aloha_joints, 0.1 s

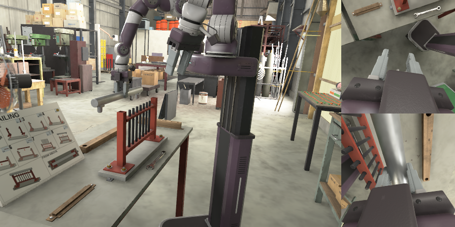R joints -12 37 38 84 -1 21 -46, 444 -106 300, 1 -1 -100, 86 -51 1, 37. L joints 55 2 44 95 24 50 -131, 297 402 472, 18 -30 -94, -85 -52 1, 42. Torso joints 964. Base. Camera 489 1166 527, -23 -94 -24, -97 22 5
[0.960, 0.029, 0.773, 1.661, 0.427, 0.876, -2.286, 0.45, -0.214, 0.642, 0.660, 1.461, -0.020, 0.373, -0.804, 0.39, 0.964, 0.000, 0.000, 0.000]

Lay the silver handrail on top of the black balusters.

[0.959, 0.028, 0.773, 1.661, 0.428, 0.875, -2.286, 0.45, -0.270, 0.564, 0.650, 1.514, -0.006, 0.411, -0.768, 0.29, 0.964, 0.000, 0.000, 0.000]
